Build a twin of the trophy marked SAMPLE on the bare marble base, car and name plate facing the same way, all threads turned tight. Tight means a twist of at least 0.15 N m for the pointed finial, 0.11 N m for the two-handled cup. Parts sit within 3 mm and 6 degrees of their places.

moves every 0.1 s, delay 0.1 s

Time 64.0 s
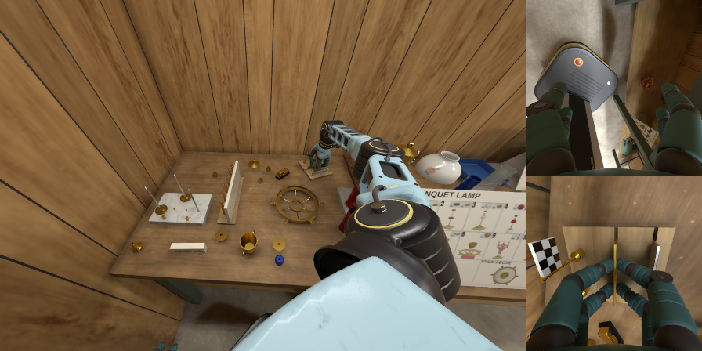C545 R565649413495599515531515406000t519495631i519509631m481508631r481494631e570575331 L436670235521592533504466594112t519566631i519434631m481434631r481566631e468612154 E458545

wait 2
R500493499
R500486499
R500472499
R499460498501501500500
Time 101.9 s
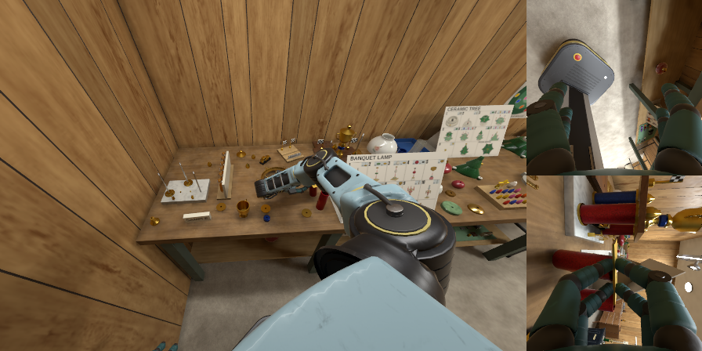C545 R550649386592518535517402507000t519493630i519507631m481507631r481493631e542583335 L436670235521592533504466594112t519566631i519434631m481434631r481566631e469612154 E458545

R494488496490501528500
R494487496489501531500
R494487497488500532500
R494487497488500532500
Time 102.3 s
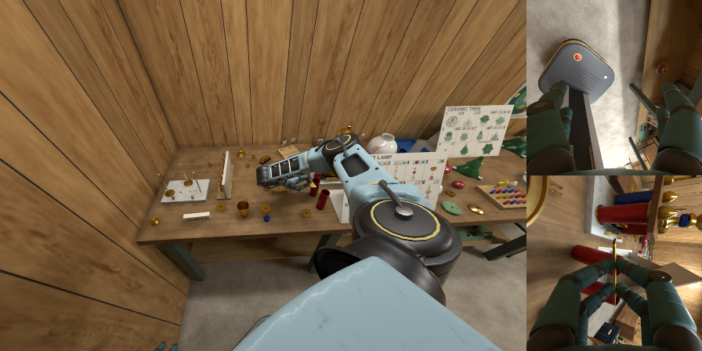C545 R547647384582547531544412517000t519493630i519507631m481507631r481493631e554573337 L436670235521592533504466594112t519566631i519434631m481434631r481566631e468612154 E458545

R494487497488500533500
R494486497488501533500
R494487497488501533500
R494487498488500533500
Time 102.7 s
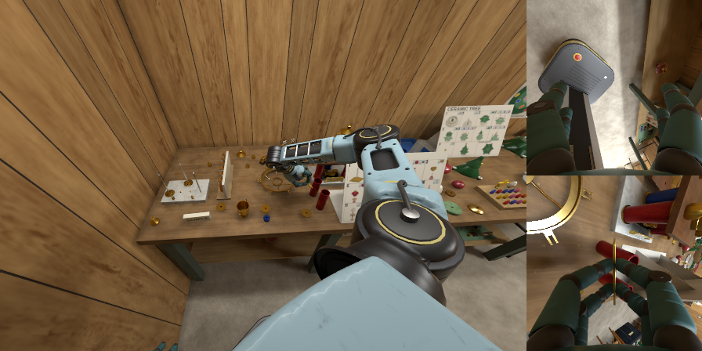C545 R545643383559578522573437527000t519493630i519507631m481507631r481493631e569565333 L436670235521592533504466594112t519566631i519434631m481434631r481566631e468612154 E458545

R495488498488500533500
R495487498488500532500
R496488498489500531500
R496490498491500526500
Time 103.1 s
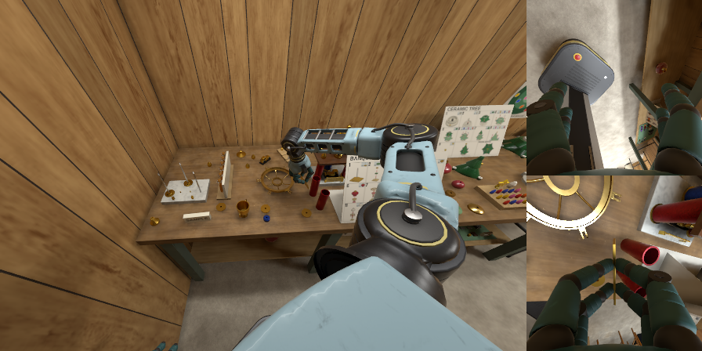C545 R542640382526596510590472534000t519493630i519507631m481507631r481493631e580561327 L436670235521592533504466594112t519566631i519434631m481434631r481566631e468612154 E458545

R497493499494500519500
R498495499496501512500
hold
hold
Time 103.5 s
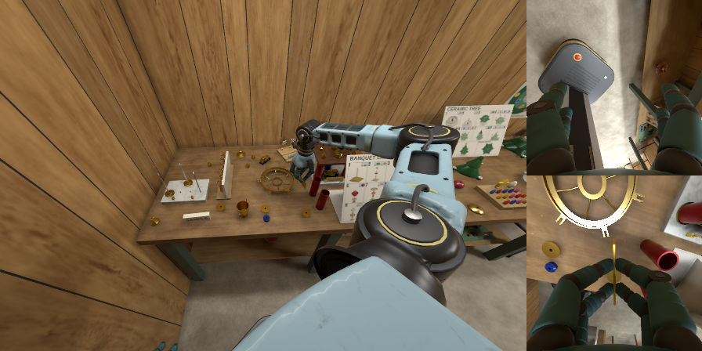C545 R540638382502600501594498535000t519493630i519507631m481507631r481493631e584560324 L436670235521592533504466594112t519566631i519434631m481434631r481566631e468612154 E458545

R500499499500500501500
hold
hold
R500493499
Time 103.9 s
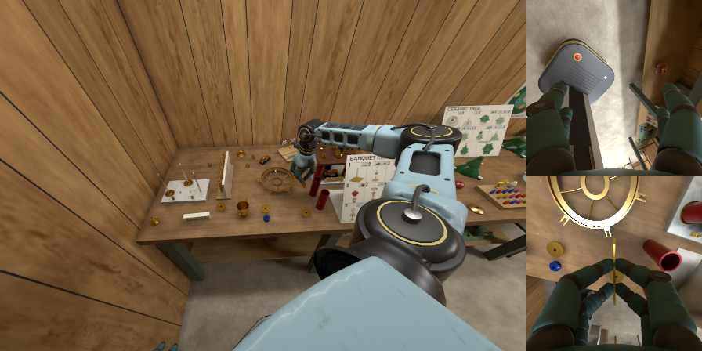C545 R540638382499600500594501535000t519493630i519507631m481507631r481493631e585560324 L436670235521592533504466594112t519566631i519434631m481434631r481566631e468612154 E458545

R500486499500502500500
R499478501500510500500
R498474503500520500500
R497475505500531500500
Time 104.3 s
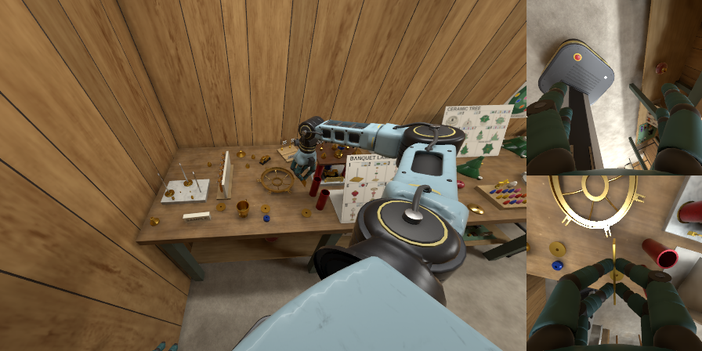C545 R540634382499600500595501532000t519493630i519507631m481507631r481493631e585559323 L436670235521592533504466594112t519566631i519434631m481434631r481566631e468612154 E458545

R497479506500539500500
R497482507499543500500
R496483507499544500500
R496483507500545500500
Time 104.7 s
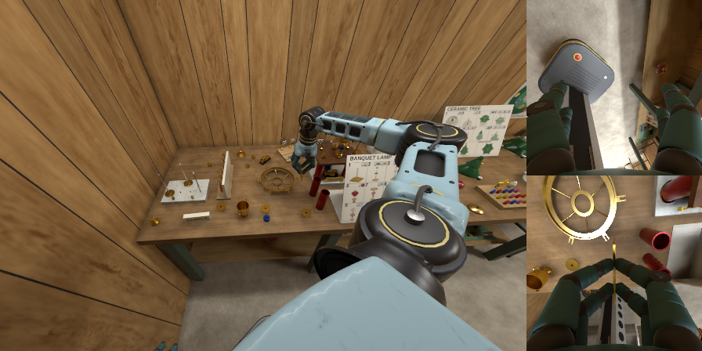C545 R539627384499600500600501492000t519493630i519507631m481507631r481493631e585559324 L436670235521592533504466594112t519566631i519434631m481434631r481566631e468612154 E458545

R496483507500544500500
R497484507500542500500
R497486506500538500500
R497489504500530500500
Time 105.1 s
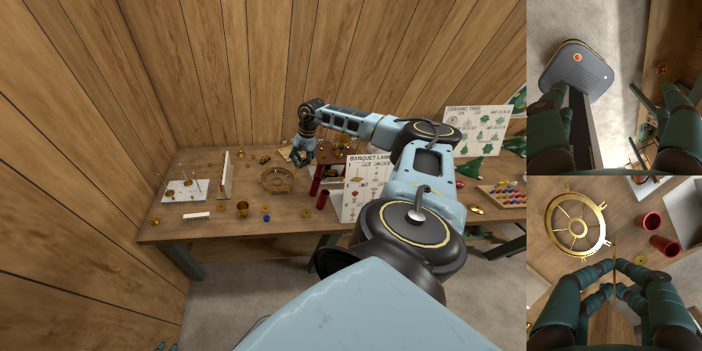C545 R538622387499600500583501444000t519493630i519507631m481507631r481493631e583559325 L436670235521592533504466594112t519566631i519434631m481434631r481566631e468612154 E458545

R498492502500521500500
R499495501500511500500
hold
hold
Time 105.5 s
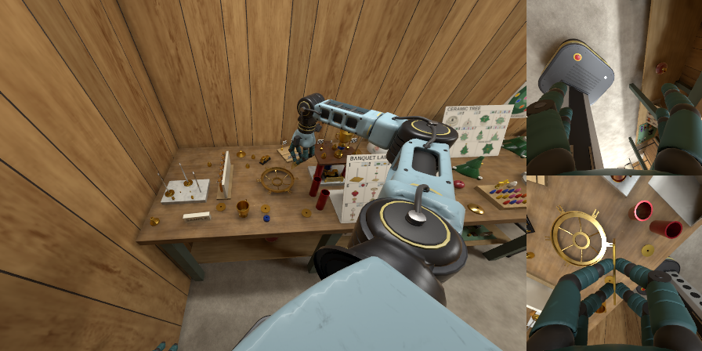C545 R537619389499600501564501423000t519493630i519507631m481507631r481493631e582559326 L436670235521592533504466594112t519566631i519434631m481434631r481566631e468612154 E458545

hold
R500499498 B500500501
B501501507
B504502518
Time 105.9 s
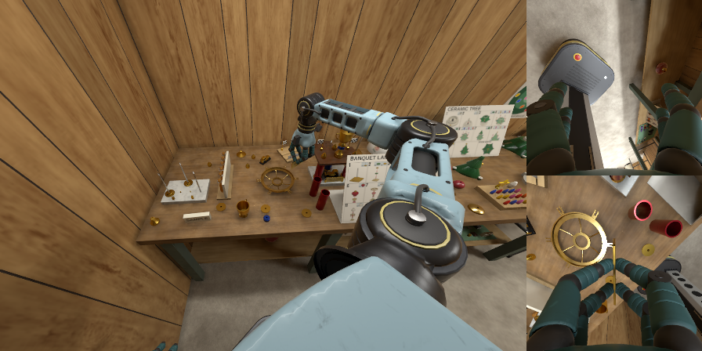C545 R537619389499600500563501422000t519493630i519507631m481507631r481493631e582559326 L436670235520592533504466594112t519566631i519434631m481434631r481566631e468612154 E458545

B507504532
B509505545
B511507556
B513508565
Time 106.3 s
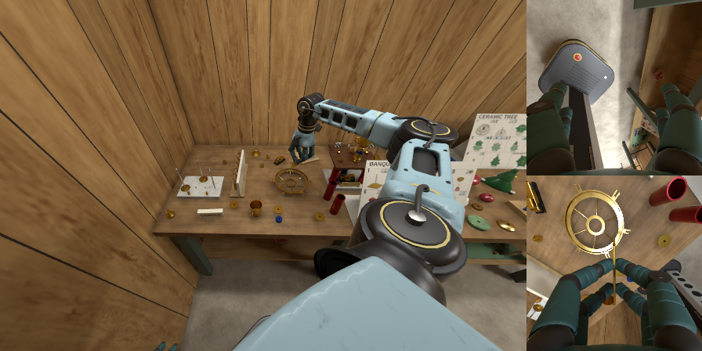C545 R537619389499600501563501422000t519493630i519507631m481507631r481493631e584559324 L436670235520592533504466594112t519566631i519434631m481434631r481566631e467612155 E458545

B515509572
B516509577
B516510579
B516510579
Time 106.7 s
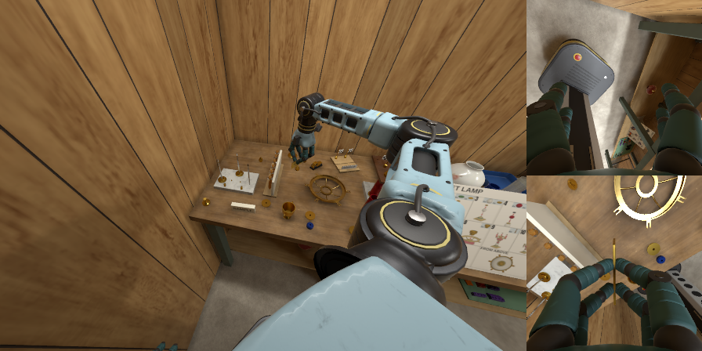C545 R537619389499600500563501422000t519493630i519507631m481507631r481493631e586559323 L436670235521592533504466594112t519566631i519434631m481434631r481566631e467612155 E458545

B515510576
B514509571
B513508564
B511506555
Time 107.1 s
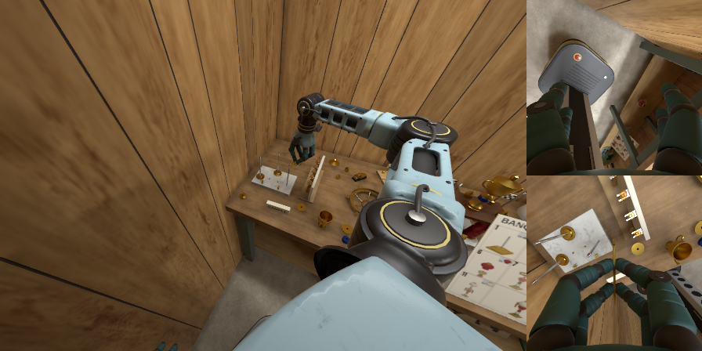C545 R537619389499600500563501422000t519493630i519507631m481507631r481493631e586559324 L436670235521592533504466594112t519566631i519434631m481434631r481566631e468612154 E458545

B509505543
B506504530
B503502516
hold
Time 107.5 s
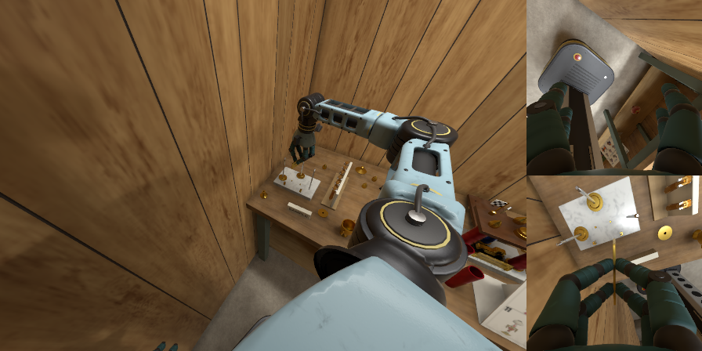C545 R538619388499600500563501422000t519493630i519507631m481507631r481493631e583559325 L436670235521592533504466594112t519566631i519434631m481434631r481566631e469612154 E458545

hold
hold
hold
hold
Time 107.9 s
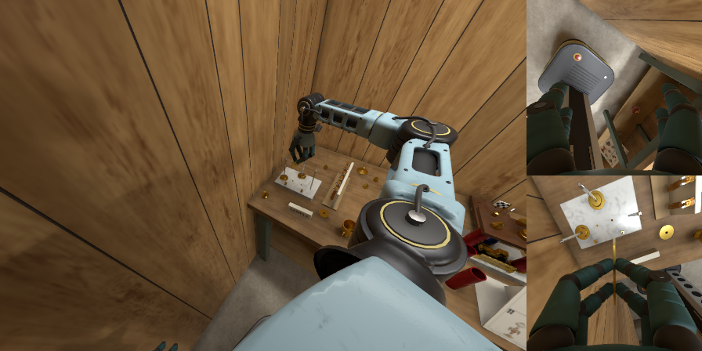C545 R537619389499600500563501422000t519493630i519507631m481507631r481493631e582559326 L436670235520592533504466594112t519566631i519434631m481434631r481566631e468612154 E458545

hold
hold
hold
R500503499500504500500
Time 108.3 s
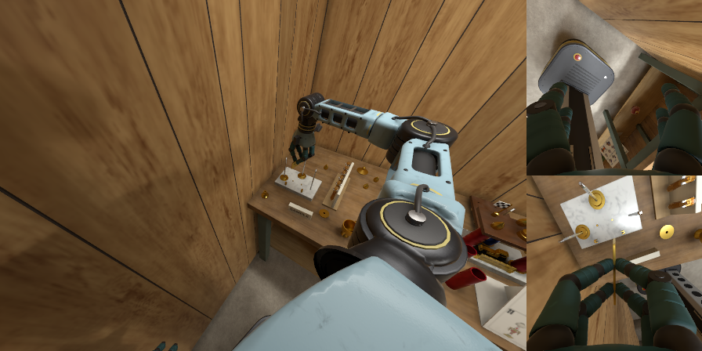C545 R537619389499600500563501422000t519493630i519507631m481507631r481493631e582559326 L436670235521592533504466594112t519566631i519434631m481434631r481566631e468612154 E458545

R500507500500509500500
R499516502500517500500
R499524504500525500500
R498533505500533500500
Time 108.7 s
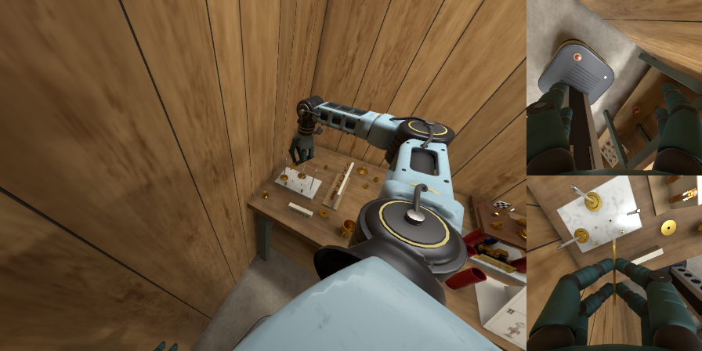C545 R537622389499600500553501415000t519493630i519507631m481507631r481493631e581559326 L436670235521592533504466594112t519566631i519434631m481434631r481566631e468612154 E458545

R498538507501539500500
R499541507501541500500
R499541507501542500500m500484492r500517491
R499541507501542500500
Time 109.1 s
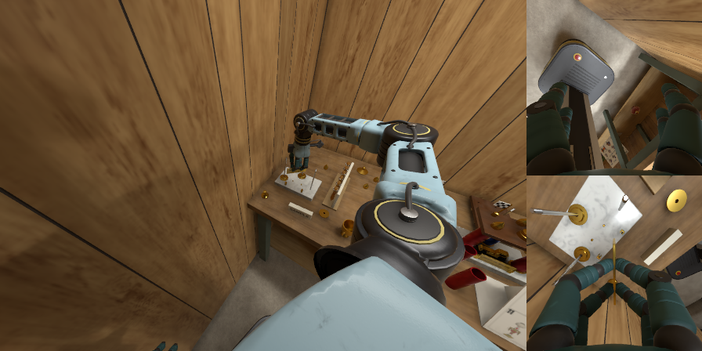C545 R537635392499600500512501401000t519493630i519507631m481507631r481493631e578562329 L436670235520592533504466594112t519566631i519434631m481434631r481566631e468612154 E458545

R499541507501542500500
R499539506501540500500
R499534506501536501500
R499526504501527501500
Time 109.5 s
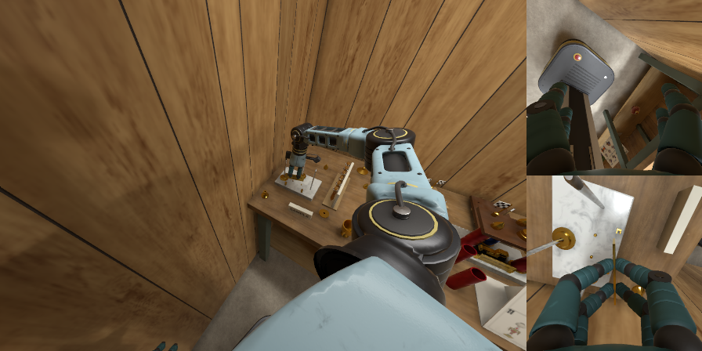C545 R536649395500600501465501406000t519493630i519507631m481507631r481494631e572566331 L436670235520592533504466594112t519566631i519434631m481434631r481566631e468612154 E458545

R499517502501518500500
R500509500501510500500
hold
hold
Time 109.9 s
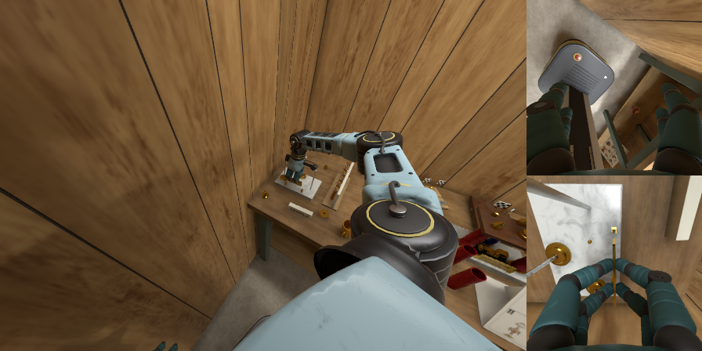C545 R536655396499600502446501416000t519493630i519507631m481507631r481494631e569569333 L436670235521592533504466594112t519566631i519434631m481434631r481566631e468612154 E458545

hold
R502501498501500501500
R504504497501500503500
R506506496502500505500
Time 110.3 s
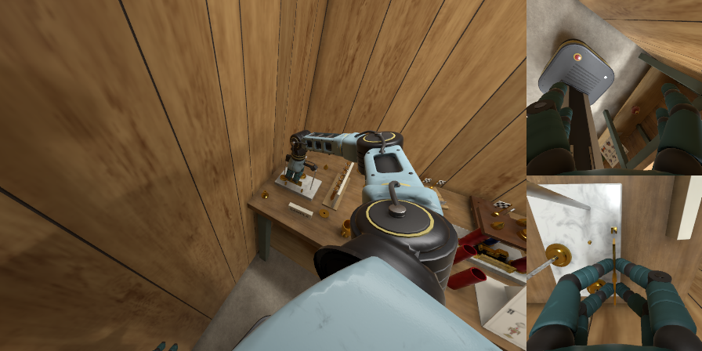C545 R537656396499600502445501416000t519493630i519507631m481507631r481494631e569569332 L436670235521592533504466594112t519566631i519434631m481434631r481566631e468612154 E458545

R506506496502500505500
R504504497
hold
hold
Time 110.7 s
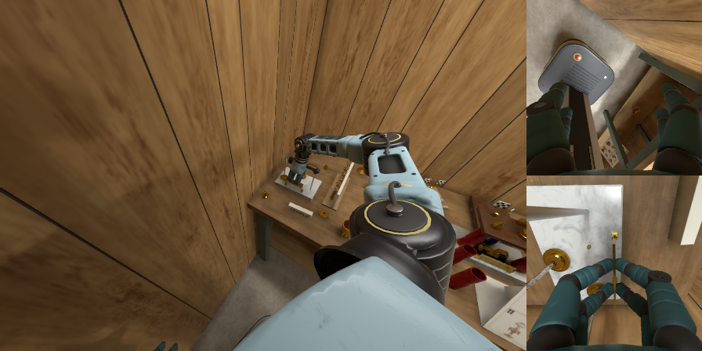C545 R538658395494600504445500416000t519493630i519507631m481507631r481494631e572569331 L436670235520592533504466594112t519566631i519434631m481434631r481566631e468612154 E458545

R500499499
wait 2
R500500498
R500501498
R500502498
R500503498
